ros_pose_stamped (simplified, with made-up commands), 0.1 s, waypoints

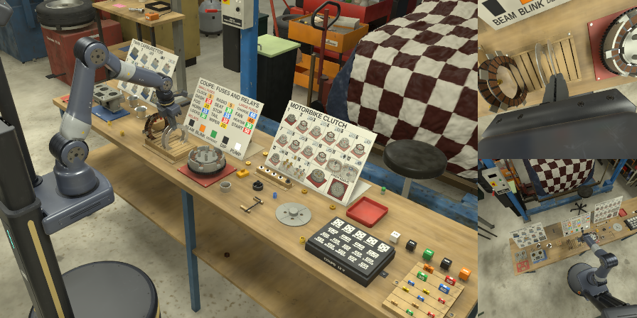R 530 -21 141, 17 0 -99, 0 -100 0, 2. Base. Camera -509 -1438 1099, 60 59 -55, 70 -72 0
pose: {position: {x: 0.5297, y: -0.0205, z: 0.1414}, orientation: {x: 0.996, y: -0.001, z: 0.086, w: 0.001}}
gripper: {position: 0.0015}
base: {forward: 0.0000, left: 0.0000, turn_left: 0.000}

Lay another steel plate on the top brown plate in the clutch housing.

pose: {position: {x: 0.5291, y: -0.0195, z: 0.1943}, orientation: {x: 0.996, y: -0.006, z: 0.090, w: -0.003}}
gripper: {position: 0.0000}
base: {forward: -0.0002, left: 0.0003, turn_left: -0.001}
